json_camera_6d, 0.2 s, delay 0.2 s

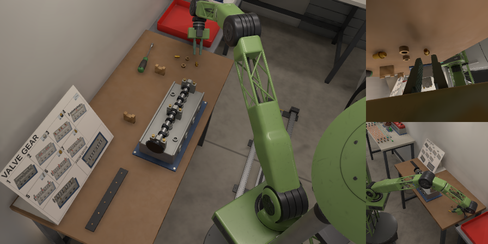R 76 -354 1706, -5 99 15, 99 3 10, 21. Base. Camera 1205, 11 -58 -81
{"arm": {"position": [0.076, -0.354, 1.706], "rotation": [-0.099, -0.149, 0.984, 0.994, 0.033, 0.105], "gripper": 0.021}, "base": [0.000, 0.000, 0.000]}

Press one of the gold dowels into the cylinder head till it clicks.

{"arm": {"position": [0.075, -0.351, 1.706], "rotation": [-0.099, -0.149, 0.984, 0.994, 0.033, 0.105], "gripper": 0.021}, "base": [0.000, 0.000, 0.000]}
